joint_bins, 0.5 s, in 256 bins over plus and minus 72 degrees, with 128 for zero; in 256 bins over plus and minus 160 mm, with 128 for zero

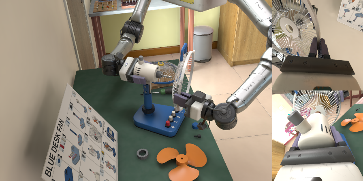R joints 38 -11 -42 56 103 -80 113, 446 216 238, -51 86 -6, 82 46 -34, 69. L joints 23 67 -51 74 -1 74 56, 456 428 234, 32 -95 7, 95 32 2, 9. Torso joints 464. Base. Camera 983 1041 812, -42 -72 -55, -83 55 -9

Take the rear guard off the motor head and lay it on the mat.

128 128 128 128 128 128 128 255 128 128 128 128 128 128 128 1 128 128 128 128
